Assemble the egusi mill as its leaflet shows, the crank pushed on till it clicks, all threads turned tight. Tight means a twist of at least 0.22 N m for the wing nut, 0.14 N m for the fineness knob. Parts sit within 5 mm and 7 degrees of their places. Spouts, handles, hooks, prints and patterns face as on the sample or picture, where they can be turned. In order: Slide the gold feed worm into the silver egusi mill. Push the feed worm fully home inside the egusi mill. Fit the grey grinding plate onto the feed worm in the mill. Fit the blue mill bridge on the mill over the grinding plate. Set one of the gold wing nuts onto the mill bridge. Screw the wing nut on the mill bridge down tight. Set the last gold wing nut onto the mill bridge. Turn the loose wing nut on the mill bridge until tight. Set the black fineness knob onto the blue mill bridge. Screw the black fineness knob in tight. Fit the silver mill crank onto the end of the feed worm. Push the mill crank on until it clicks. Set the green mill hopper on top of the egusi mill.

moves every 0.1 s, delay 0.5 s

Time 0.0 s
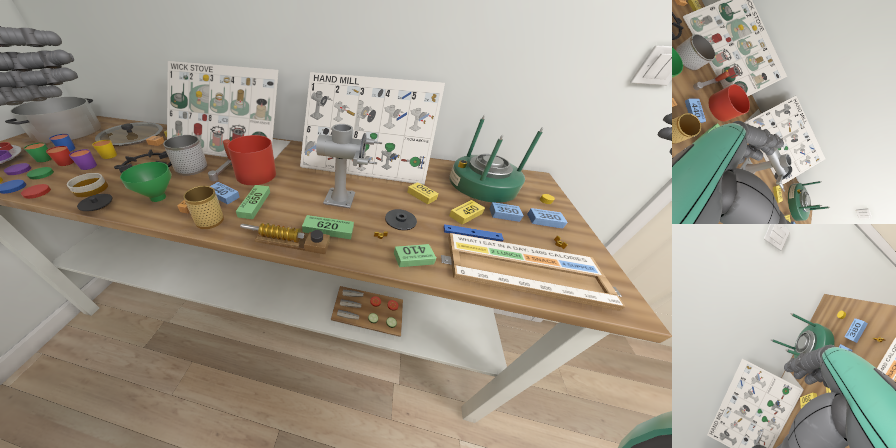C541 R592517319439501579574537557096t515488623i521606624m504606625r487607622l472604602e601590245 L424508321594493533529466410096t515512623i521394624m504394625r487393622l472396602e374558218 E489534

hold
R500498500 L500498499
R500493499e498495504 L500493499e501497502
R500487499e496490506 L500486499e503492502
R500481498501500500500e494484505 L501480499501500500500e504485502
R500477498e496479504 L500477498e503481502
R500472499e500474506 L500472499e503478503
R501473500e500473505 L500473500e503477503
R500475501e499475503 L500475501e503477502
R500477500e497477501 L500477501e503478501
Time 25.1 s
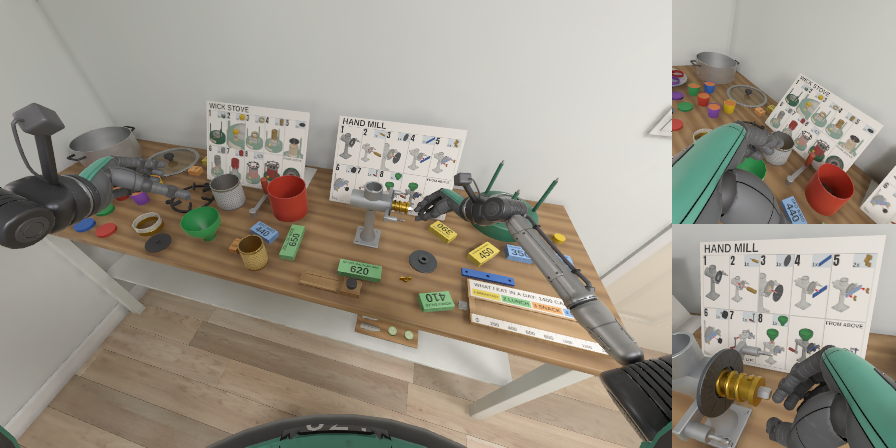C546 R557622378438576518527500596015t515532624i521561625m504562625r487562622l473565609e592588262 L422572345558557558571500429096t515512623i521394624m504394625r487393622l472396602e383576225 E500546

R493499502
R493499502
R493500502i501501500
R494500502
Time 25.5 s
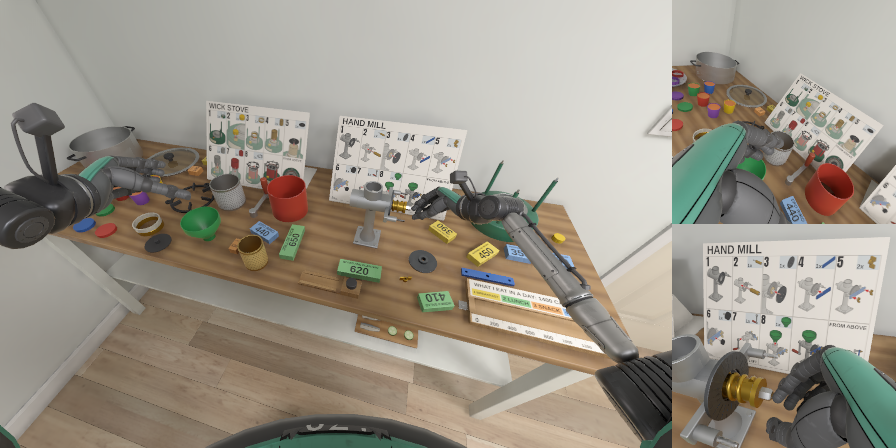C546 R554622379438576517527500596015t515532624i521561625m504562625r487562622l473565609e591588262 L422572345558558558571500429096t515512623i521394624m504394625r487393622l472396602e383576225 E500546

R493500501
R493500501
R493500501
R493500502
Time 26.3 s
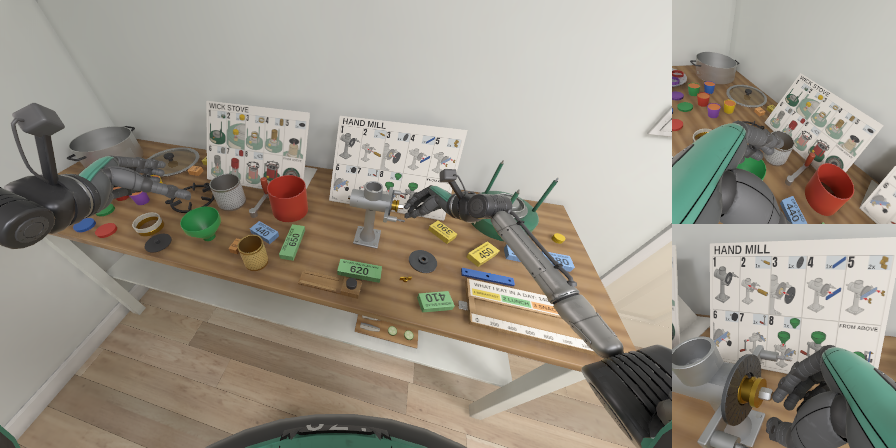C546 R549622380438576518527500596015t515532624i521562625m504562625r487562622l473565609e589589264 L422572345558558558571500429096t515512623i521394624m504394625r487393622l472396602e383576225 E500546

R493499502
R494499502
R494499502i500501500
R492500501
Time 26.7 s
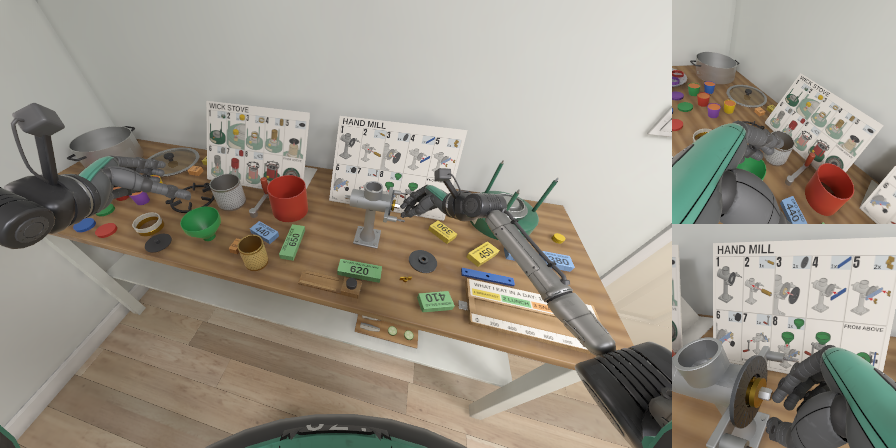C546 R547622380438576518527500596015t515532624i521562626m504562625r487562622l473565609e588589265 L422572345558557558571500429096t515512623i521394624m504394625r487393622l472396602e383576225 E500546

R492500501
hold
R499500500
Ri502502501
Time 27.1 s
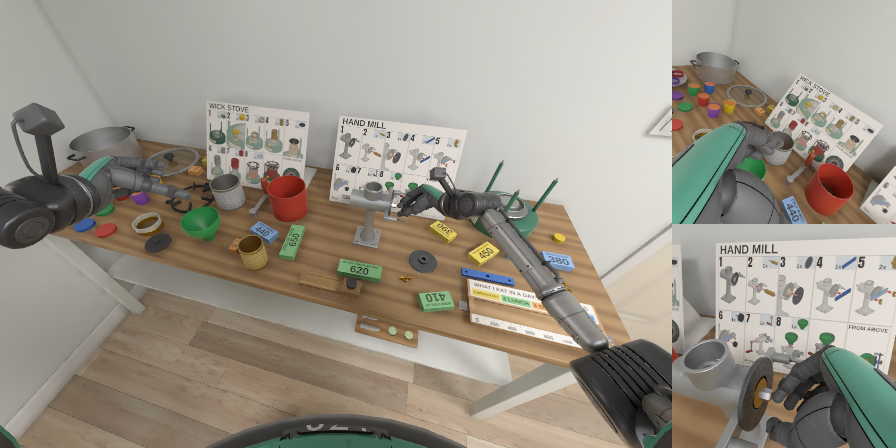C546 R545622381438577518527500596015t515532624i521562626m504562625r487562622l473565609e586589266 L422572345558558558571500429096t515512623i521394624m504394625r487393622l472396602e383576225 E500546

hold
Ri501503501
hold
hold
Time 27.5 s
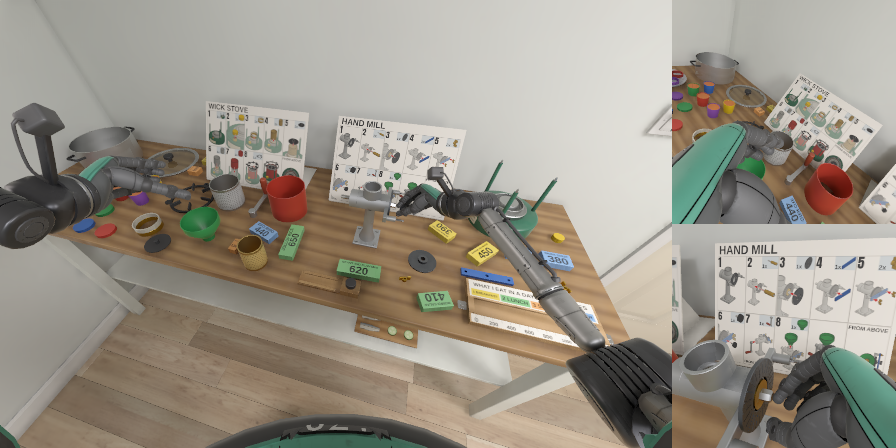C546 R544622382438577518527499596014t515532624i520561625m504562625r487562622l473565609e585589266 L422572345558558558571500429096t515512623i521394624m504394625r487393622l472396602e382576225 E500546

R503499496
R511500493
R522500489i501501500
R528500487i500499499
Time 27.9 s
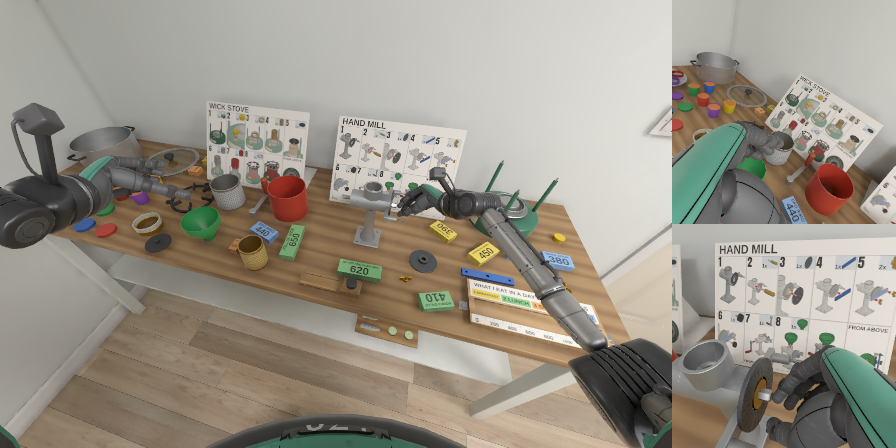C546 R545622381438577518527500596014t515532624i521561625m504562625r487562622l473565609e586589266 L422572345558558558571500429096t515512623i521394624m504394625r487393622l472396602e382576225 E500546

R526500488i499498499
R520500491
R510500495
hold
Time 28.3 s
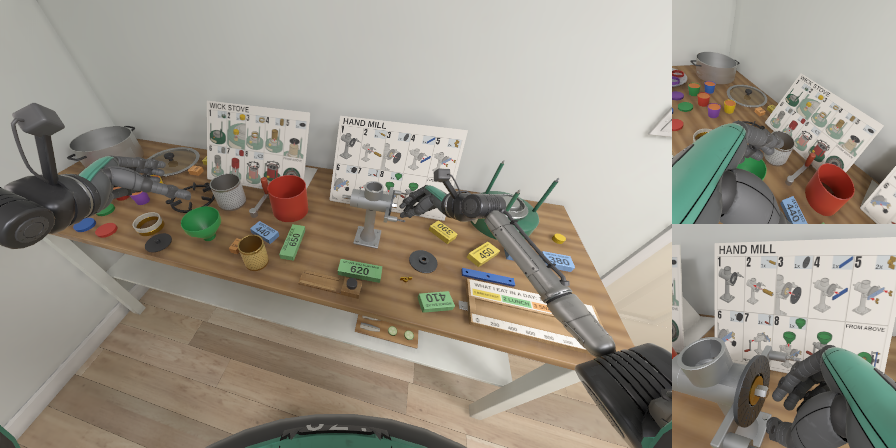C546 R548622380438576518527499596016t515532624i522564626m504562625r487562622l473565609e588589264 L422572344558557558571500429096t515512623i521394624m504394625r487393622l472396602e383576225 E500546

hold
hold
hold
hold
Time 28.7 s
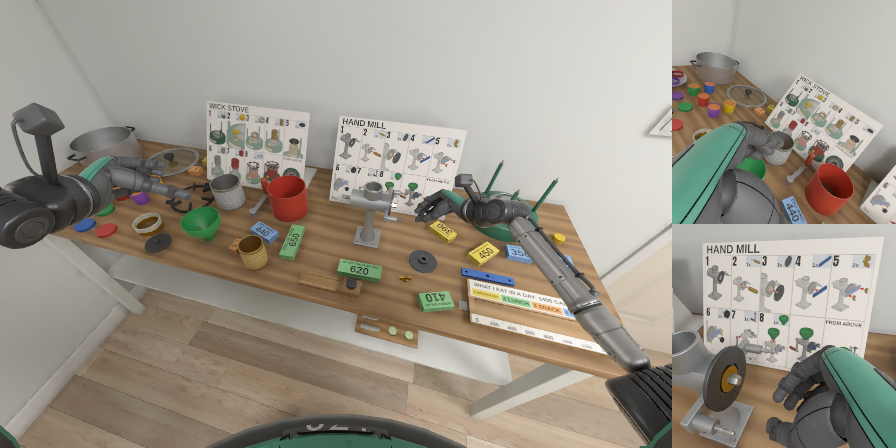C546 R557622375438576518527499596015t515532624i521562625m504562625r487562622l473565609e593588260 L422572345558557558571500429096t515512623i521394624m504394625r487393622l472396602e382576225 E500546

hold
R501500500
hold
hold
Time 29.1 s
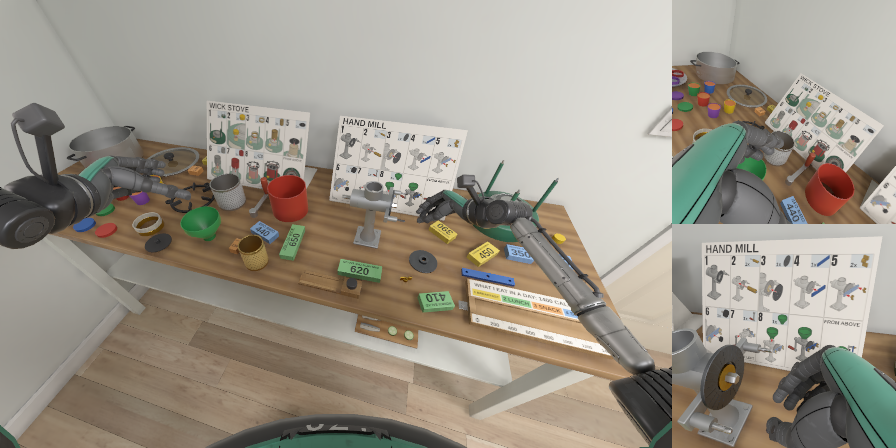C546 R557622375438576517527500596015t515532624i521562625m504562625r487562622l473565609e594588259 L422572344558557558571500429096t515512623i521394624m504394625r487393622l472396602e383576225 E500546

hold
R508499498
R515499496
R519500495
R517500495
R511500497
hold
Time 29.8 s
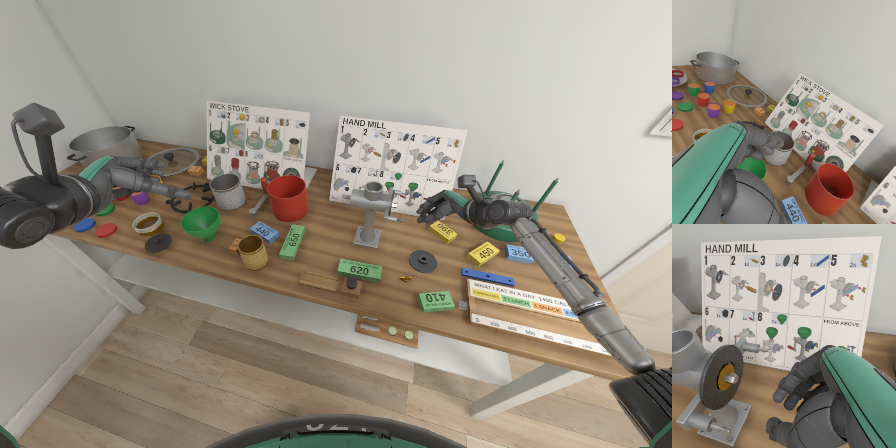C546 R558622375438576517527500596015t515532624i521562625m504562625r487562622l473565609e594588259 L422572345558557558571500429096t515512623i521394624m504394625r487393622l472396602e383576225 E500546

hold
R500500500
hold
Rt500498500i500502501
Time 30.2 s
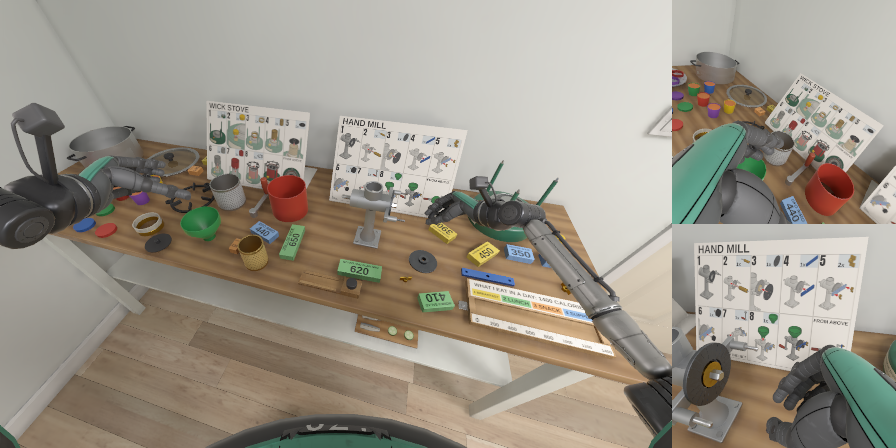C546 R564622374438576518527499596015t515532624i521562625m504562625r487562622l473565609e597587257 L422572345558557558571500429096t515512623i521394624m504394625r487393622l472396602e383576225 E500546

Rt499489502i501513503m500507502r500496497l500499499
Rt499474502i502525503m500522503r502482484l503488494
Rt500464500i503536499m501534502r503476464l507475477
Rt501467497i502529497m502535499r502483456l506477463
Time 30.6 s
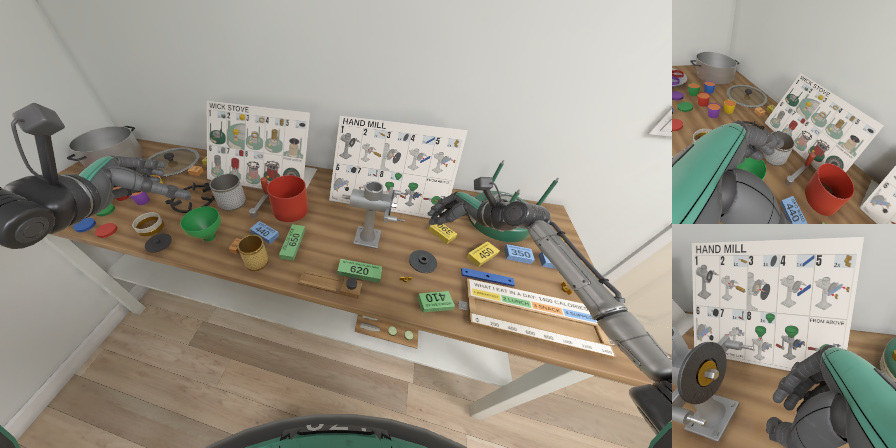C546 R565622373438576517527500596015t515532624i521562625m504562625r487562622l473565609e597587257 L422572345558557558571500429096t515512623i521394624m504394625r487393622l472396602e383576225 E500546

Ri501519496m502524497r501495466l502489461
Rr500501483l500499477
Rl500501488
Rr500501496
R500501499500500499500t500505501i500494501m500495500r500502496
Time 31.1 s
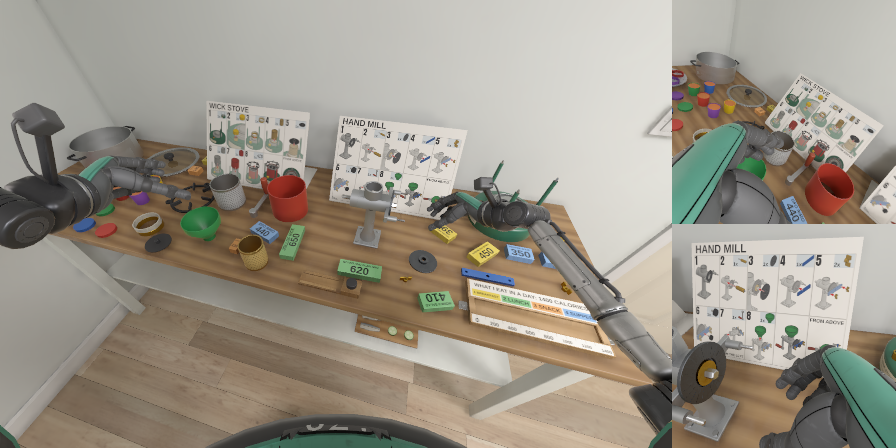C546 R565622373438576517527500596061t514508627i523587628m504582628r489544604l476551601e597587257 L422572345558557558571500429096t515512623i521394624m504394625r487393622l472396602e383576225 E500546

R500503498499500496500t500511501i500489501m500489500
R499506497498500492500t500512501i500488501m500488500l500500499
R499509496497500488500t500512500i500489500m500488500
R498512494496500485500t500512500i500489500m500488500
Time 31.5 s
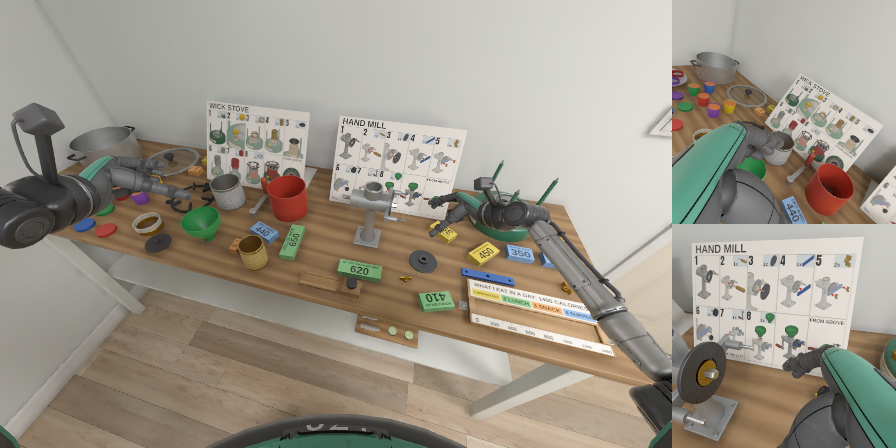C546 R565622373438576517527500596096t515489623i524605624m506606626r490539570l479539564e597587257 L422572345558557558571500429096t515512623i521394624m504394625r487393622l472396602e383576225 E500546

R498514493495500483500t500512500i500490500m500488500
R498515493494500482500t500513500i500489500m500488500
R498516493494500482500t500503500i500499500m500498500
R498515494495500482500t501517498i500492499m500492498r500500498l500500498
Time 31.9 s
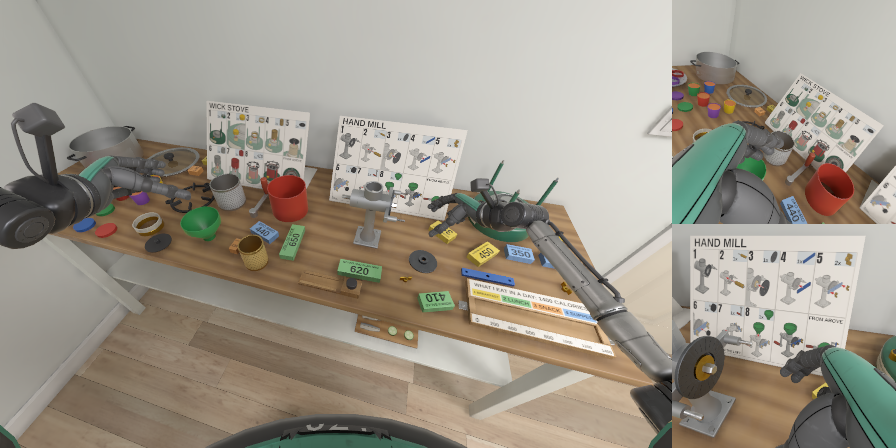C546 R565623373442580517527499596083t515498625i524595626m506597625r490541566l479539560e597587257 L422572345558557558571500429096t515512623i521394624m504394625r487393622l472396602e383576225 E500546

R498515494495500482500t500501500i500496500m500496500r500500501l501500500
R498515494495500482500t499502500i500495500m500495500r500500501
R498514494496499484500t500511498i500493499m500494499r500499500l501500500
R499512495496500487500t500499500i500499500m500499500r500500501l500500501
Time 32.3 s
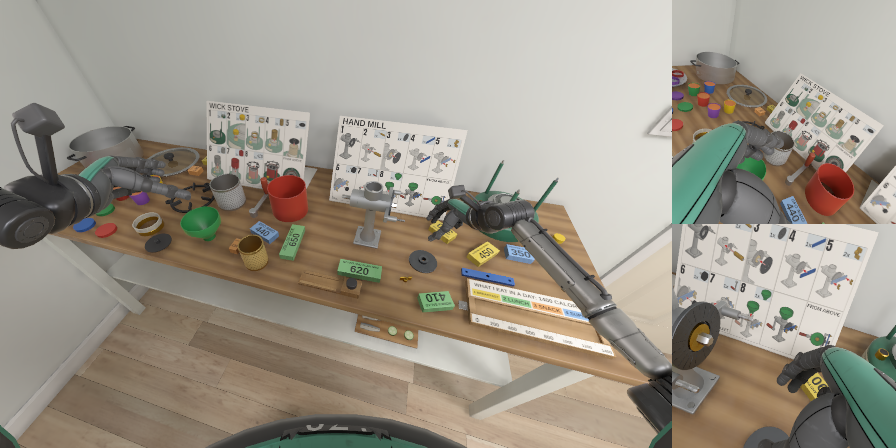C546 R565629370461591511527500596054t515513625i524582626m506582625r490541566l479539560e597586258 L422572345558557558571500429096t515512623i521394624m504394625r487393622l472396602e383576225 E500546

R499509496497500490500r500500501
R499505498498500493500r500500501
hold
hold
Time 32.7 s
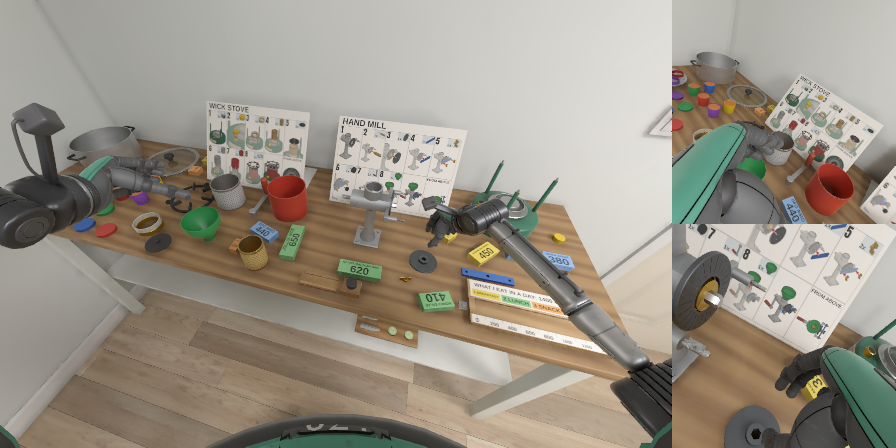C546 R565636367485599504527500596042t515519624i523576626m506576625r490540566l479539559e594587260 L422572345558557558571500429096t515512623i521394624m504394625r487393622l472396602e383576225 E500546

hold
R500506500
R500514500
R500524501500500501500
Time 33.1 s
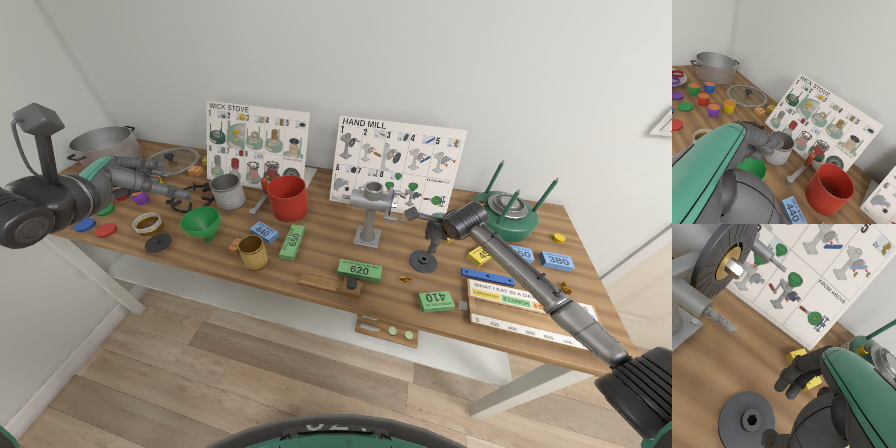C546 R566640365500600500527500596040t515519624i524575625m506575625r490540567l479539560e592588262 L422572345558557558571500429096t515512623i521394624m504394625r487393622l472396602e383576225 E500546

R500529501
R500528501
R500524500501500500500
R500517500
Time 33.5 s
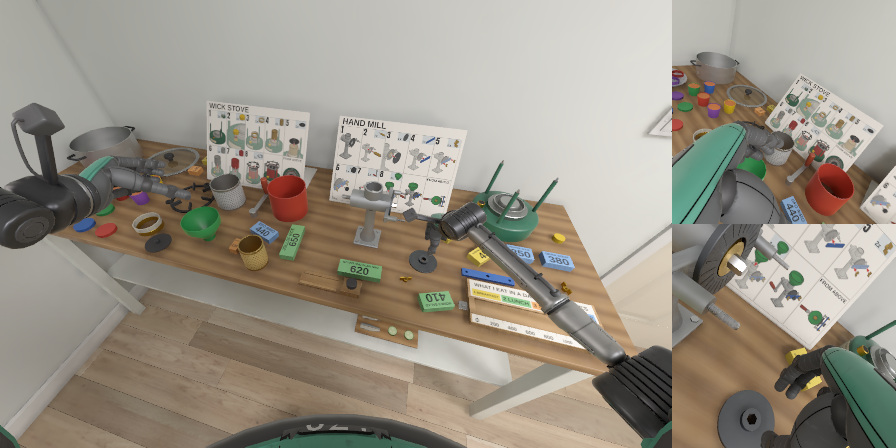C546 R566641366500600500527500596041t515518624i524575625m506575625r490540567l479539560e591588263 L422572345558557558571500429096t515512623i521394624m504394625r487393622l472396602e383576225 E500546

R500513500
R500506500
hold
hold
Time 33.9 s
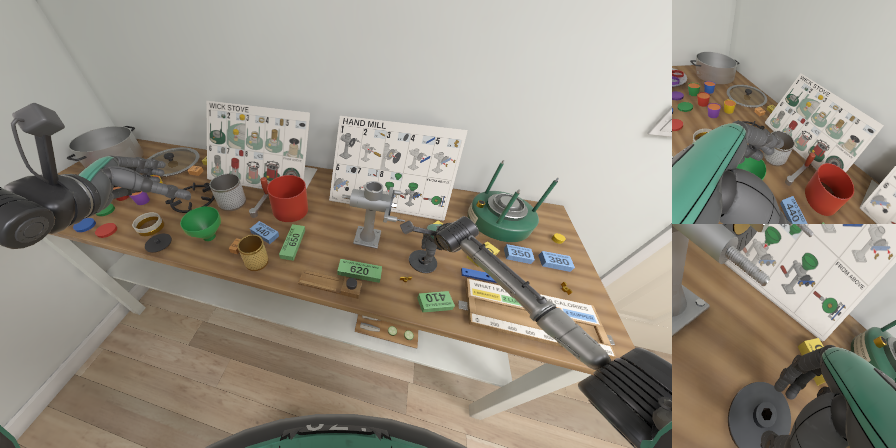C546 R566652366499600500527501596041t515518624i524575625m506575625r490540567l479539560e588590262 L422572344558558558571500429096t515512623i521394624m504394625r487393622l472396602e383576225 E500546

hold
R500502500t500503500i500499500m500499500r500500499l500500499
R500503501t500509499i500496499m500497499r500500498l500500498
R500503501t500505500i500495500m500495500r500500499l500500499
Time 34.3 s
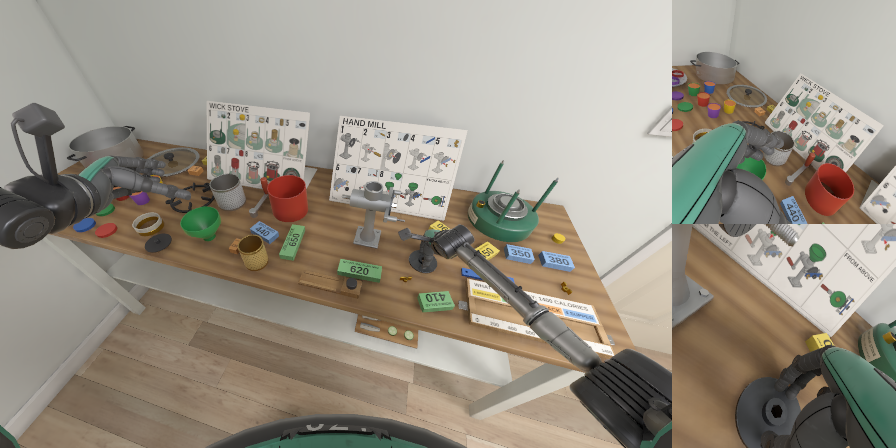C546 R566656366499600500527500596041t515518624i524575625m506575625r490540567l479539560e586591263 L422572345558557558571500429096t515512623i521394624m504394625r487393622l472396602e383576225 E500546

R500501500500500499500t500504500i500495500
Rt500502501m500496501r500500501l500500501
Rt500503500i500495500m500496500
Rt500504500i500495500m500495500
R501500500t500505500i500495500m500495500
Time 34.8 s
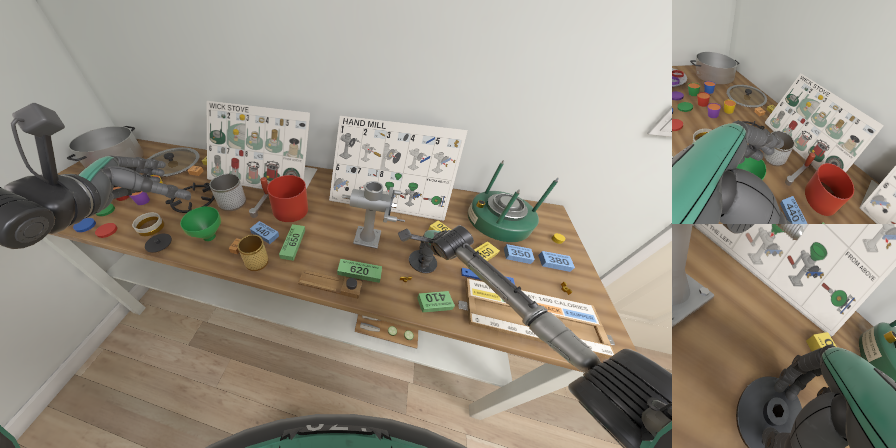C546 R566657366499600500527500596034t515523624i523572625m506573625r490540565l479539559e586591263 L422572345558557558571500429096t515512623i521394624m504394625r487393622l472396602e383576225 E500546

Ri500495500m500495500
Rt500499500i500497500m500495500
Rt500503499i500499499m500499499
Rt500512497i499495498m500496498r500500498l501500499
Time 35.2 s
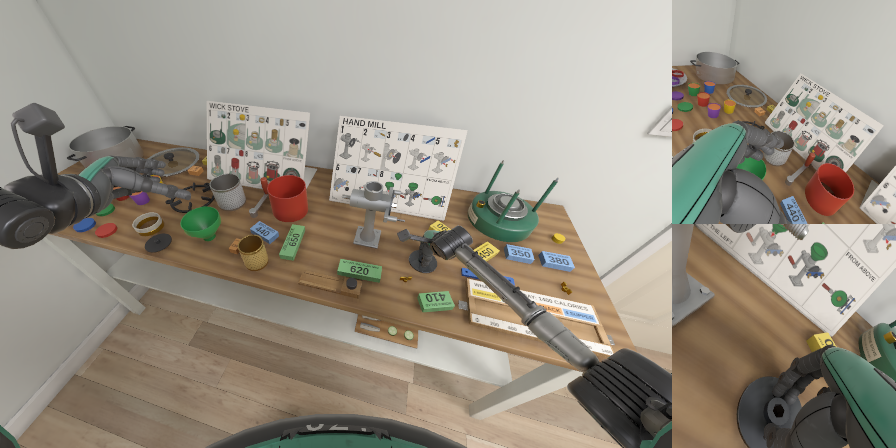C546 R566657366500600500527500596026t515526624i524567625m506568625r490540566l478539560e586592263 L422572345558557558571500429096t515512623i521394624m504394625r487393622l472396602e383576225 E500546

Rt501521494i499492498m500494497r500500497l501500497
Rt502523492i498490497m500491496
Rt502522493r500500497l501500497
Ri498489496m499490496r500500497l501500497
hold
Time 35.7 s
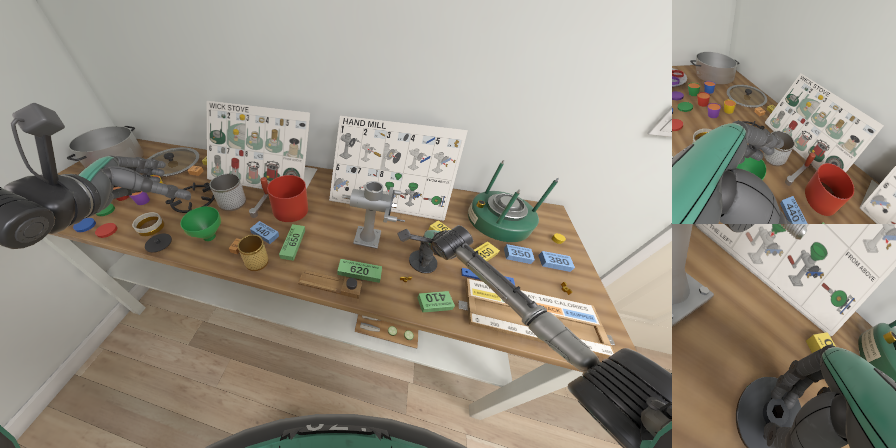C546 R566657366500600500527500596022t515527625i524564625m506563625r490540566l478539560e586591263 L422572345558557558571500429096t515512623i521394624m504394625r487393622l472396602e383576225 E500546

Rr500500497l500500498
Rl500500498
R500496500r500501497
R500488500
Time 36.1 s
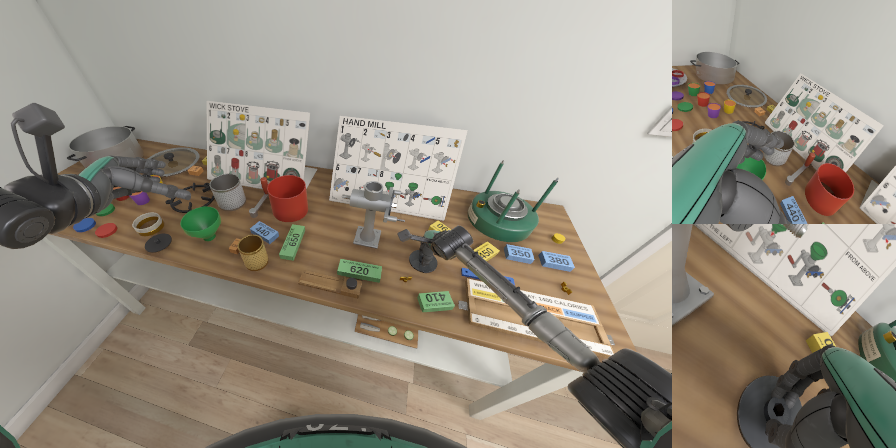C546 R566657366500600500527500596019t515530624i523563625m506563625r490540562l479539556e586592263 L422572345558557558571500429096t515512623i521394624m504394625r487393622l472396602e383576225 E500546

R500478501500501503500l500501499e510494500
R499470500501501507500
R500469499502501511500r499501499l500501499
R500474499502501515500
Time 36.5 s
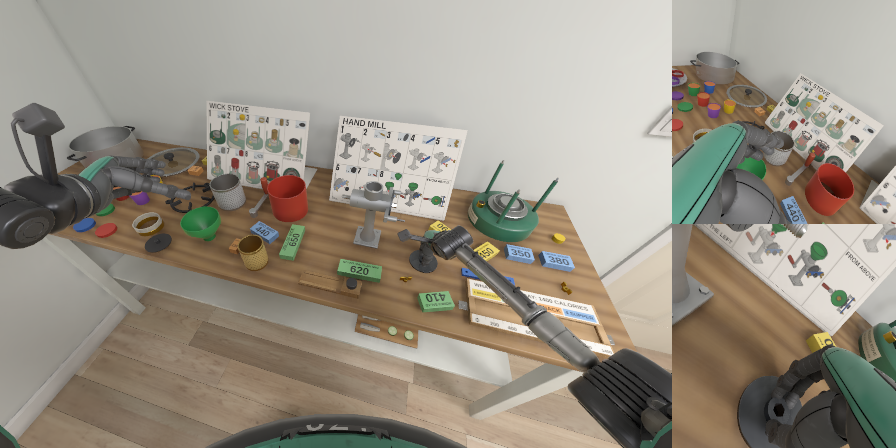C546 R566657366500600500527500596018t515530624i523563625m505563625r490540559l479539554e586591263 L422572345558557558571500429096t515512623i521394624m504394625r487393622l472396602e383576225 E500546

R501481499503501518500
R501486499503501519500r500501499l500501499
R501489498504502519500
R501489499504502519500
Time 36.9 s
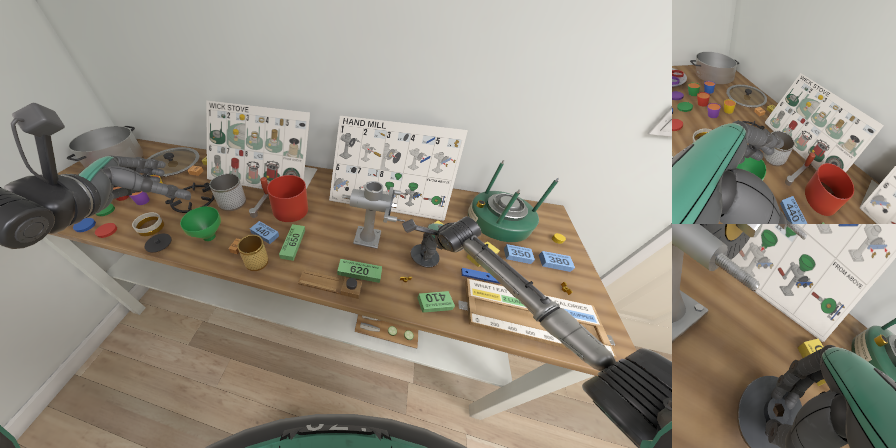C546 R565648366494600501528500596018t515530624i523563625m505563625r491541557l479540552e589590262 L422572344558557558571500429096t515512623i521394624m504394625r487393622l472396602e383576225 E500546

R500490498504502519500
R501490499503502519500
R501491498503502519500
R501490499504501519500
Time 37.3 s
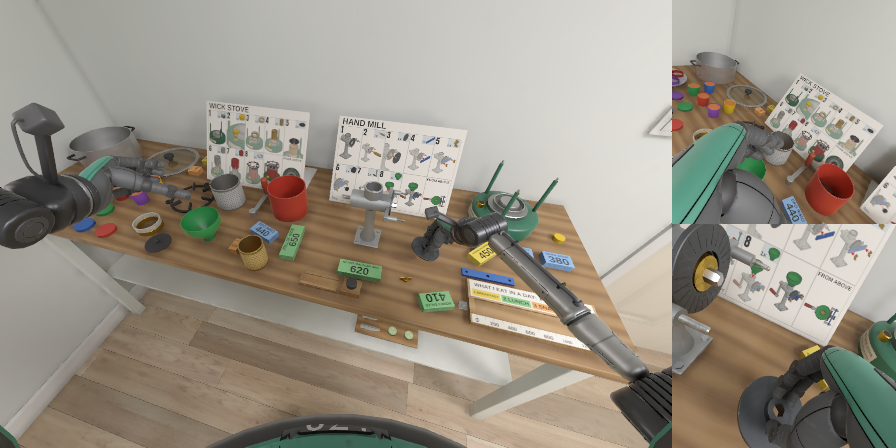C546 R565641366471596505529504596018t515530624i523563625m505563625r490542556l478541551e594588258 L422572345558557558571500429096t515512623i521394624m504394625r487393622l472396602e383576225 E500546

R500491498504501519500
R500491499504502519500
R500491499503502519500
R500492498503502519500
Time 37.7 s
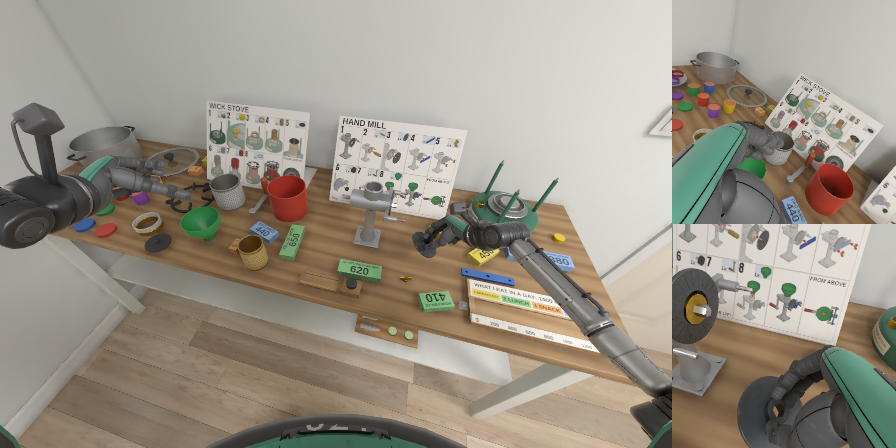C546 R564637366448584511530506595018t515530624i523563625m505563625r490542556l478541551e597588254 L422572345558557558571500429096t515512623i521394624m504394625r487393622l472396602e383576225 E500546

R500491498504502519500
R499492498504502519500
R499491499504501519500
R499491499504501519500
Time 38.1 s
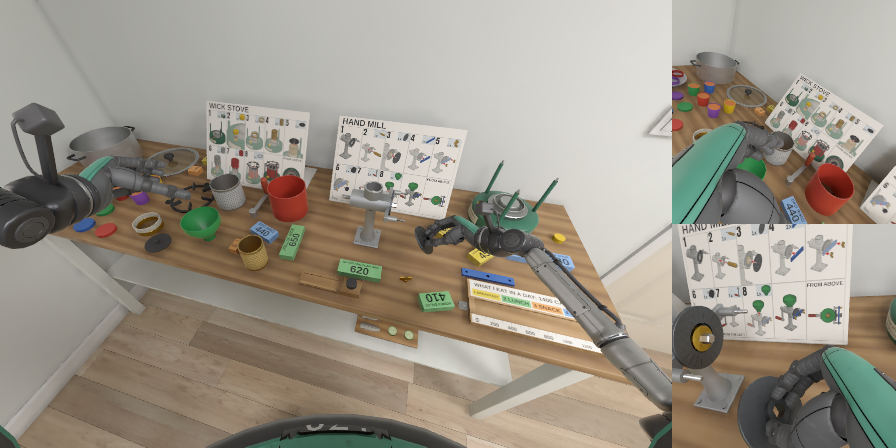C546 R563633365428567516530509595018t515530624i523563625m505563625r490542556l478541551e597589250 L422572344558557558571500429096t515512623i521394624m504394625r487393622l472396602e383576225 E500546

R499492499504502519500
R498492499503502519500
R497492499503501519500
R498492499503501517500
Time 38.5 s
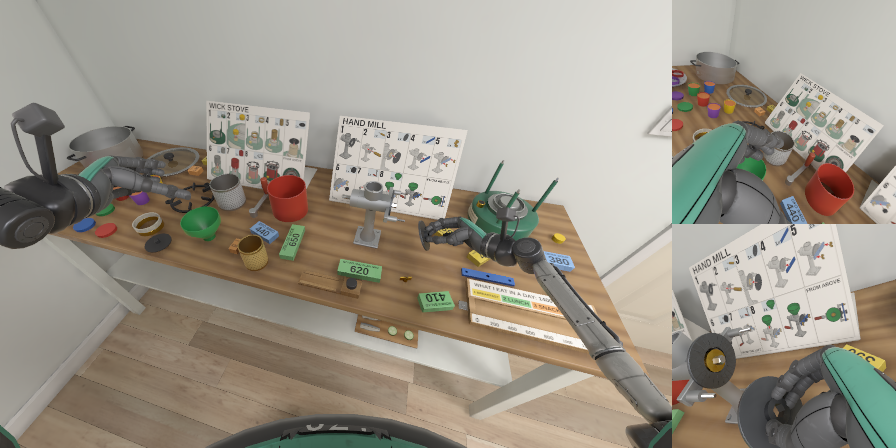C546 R562629365414546521529512595018t515530624i523563625m505563625r490542556l478541551e594593248 L422572345558557558571500429096t515512623i521394624m504394625r487393622l472396602e383576225 E500546

R498494499503501515500
R499495499502501511500
R499496499502501508500
hold
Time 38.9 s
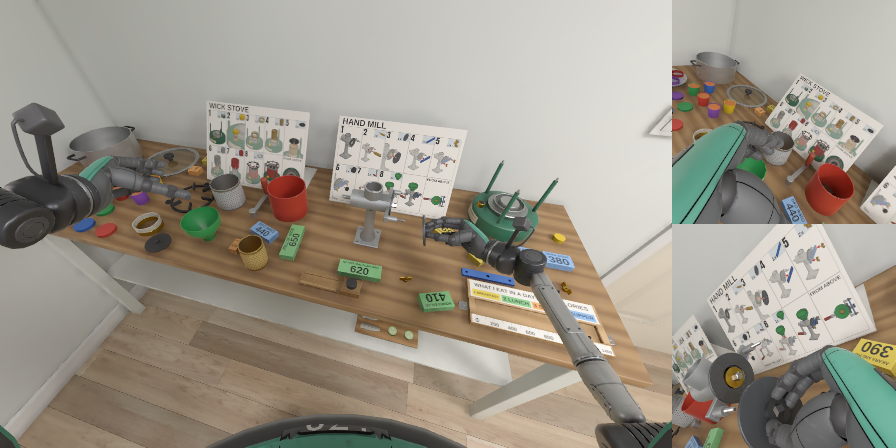C546 R561625365405521525528514595018t515530624i523563625m505563625r490542556l478541551e587597248 L422572344558558558571500429096t515512623i521394624m504394625r487393622l472396602e383576225 E500546

hold
hold
B503498499
B511494498
